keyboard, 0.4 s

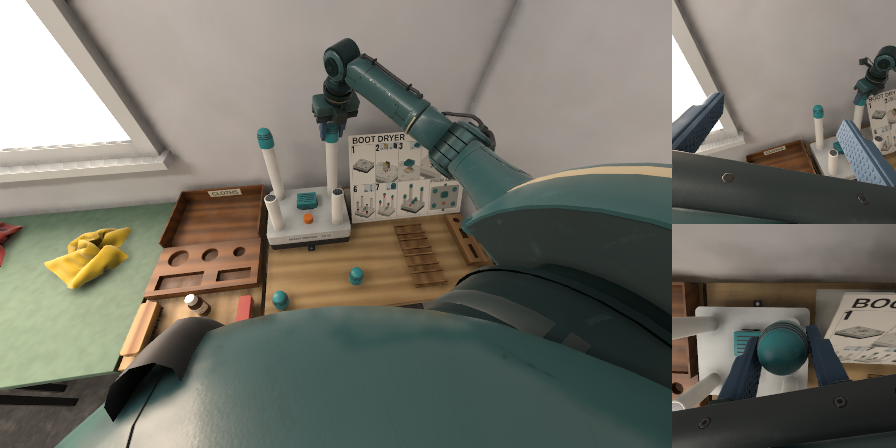R -13 336 622, -12 94 32, 93 0 36, 42. L -329 0 183, 6 18 98, 92 38 -13, 110. Base. Head -32 50. Camera 1418, 0 77 64, 100 0 0

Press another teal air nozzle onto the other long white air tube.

R> f11 x9
